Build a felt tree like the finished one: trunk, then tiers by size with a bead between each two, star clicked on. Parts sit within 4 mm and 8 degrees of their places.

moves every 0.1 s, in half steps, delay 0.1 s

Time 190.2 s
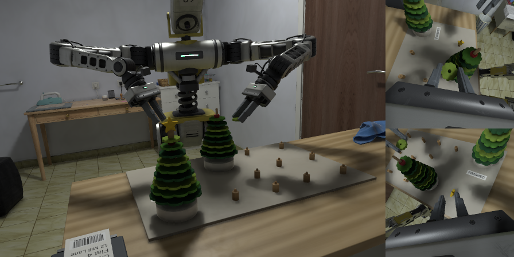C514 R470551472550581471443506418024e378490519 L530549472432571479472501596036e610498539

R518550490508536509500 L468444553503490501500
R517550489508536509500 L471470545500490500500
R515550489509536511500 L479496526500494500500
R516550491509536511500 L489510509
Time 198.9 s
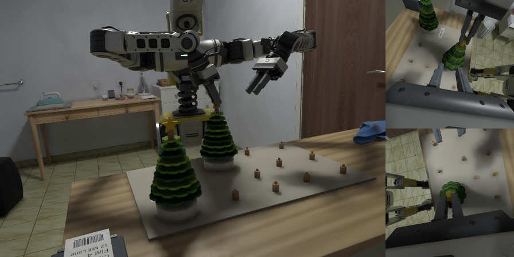C514 R517540481537592514536500407011e427485490 L545533484435571471459500591031e619492561

R499502498
R499498498
hold
hold
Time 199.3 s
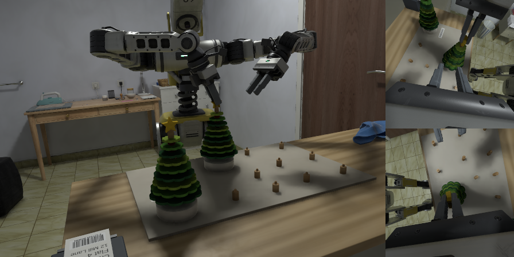C514 R517540481537592514536500407011e426485490 L546533484435571471459500591031e619492561

R500498500501500502515
R500500500
hold
R497496499
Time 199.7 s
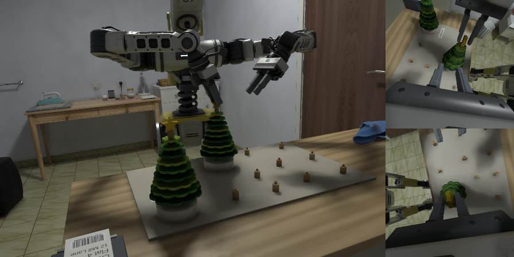C514 R517540480537592515536501407026e427485490 L545533483435571471459500591031e619492561

R484474494
R469452487
R441452479e452474516
R418462470e437482520
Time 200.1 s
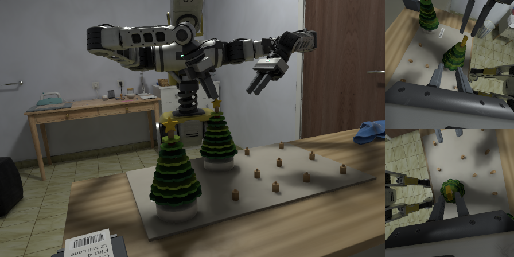C514 R512533478537592514536500407026e424483491 L545533483435571471459500591031e619492561

R420476469e439498519
R436488477
R464496487
hold
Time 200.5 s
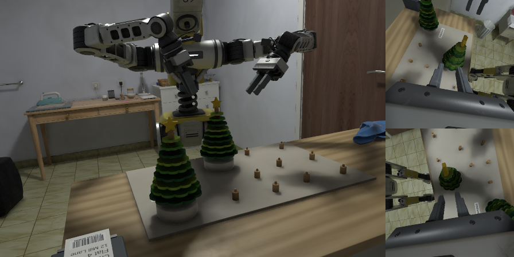C514 R496528473537592514535500407026e411482495 L545533483435571471459500591031e619492561

hold
hold
hold
hold
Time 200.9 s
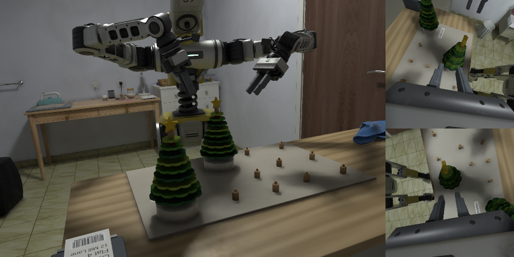C514 R496528472536592514536500407026e410482495 L545533483435571471459500591031e619492561

hold
hold
hold
hold
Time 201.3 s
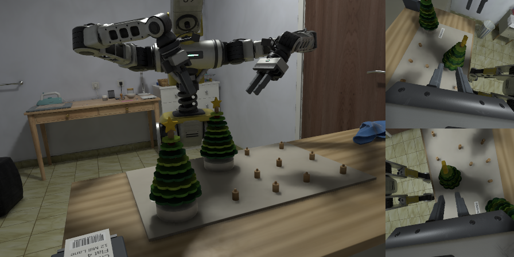C514 R496528472536592514536501407026e410482495 L545533483435571471459500591031e619492561

hold
hold
hold
hold
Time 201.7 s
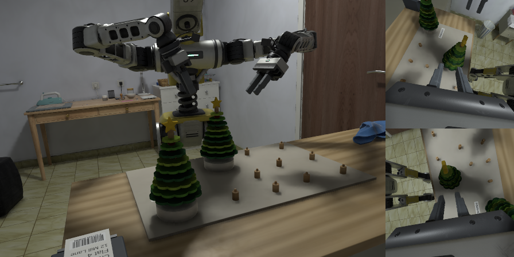C514 R496528472536592514536501407026e410482495 L545533483435571471459500591031e619492561

done
